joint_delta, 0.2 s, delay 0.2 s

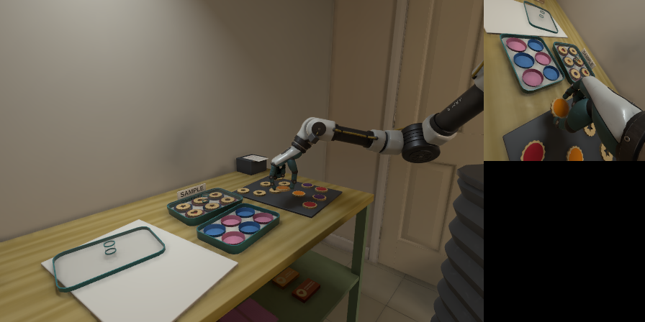R joints 10 44 94 52 -66 -2, 485 -436 87, -1 11 -99, 99 11 0, 29, tips 15 16 125, 15 76 126, 6 44 66, -10 41 59, -22 40 53. Torso joints 430. Base. Camera 480 439 411, 16 -95 -26, -99 -16 -3

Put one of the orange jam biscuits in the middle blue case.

R597360459447434547485t500506500i500495499m500500500r500500500l500500500 B500500500
